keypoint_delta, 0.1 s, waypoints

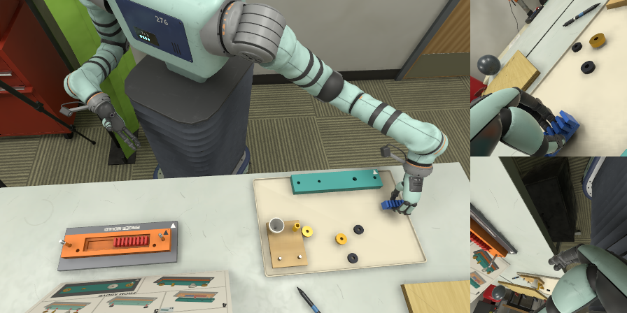R -288 659 432, 56 -24 -79, 42 91 1, 81, tips 13 -10 103, 18 89 104, 3 90 105. L 478 750 286, 0 100 0, -1 0 100, 15, tips 13 -26 104, 17 -55 105, 3 -54 106. Base. Camera 792, 3 87 50, 100 -3 0

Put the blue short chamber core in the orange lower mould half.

R498500499502500501502501502 L501472500498500484497500514t501490497i500506498m500505499 B500500500
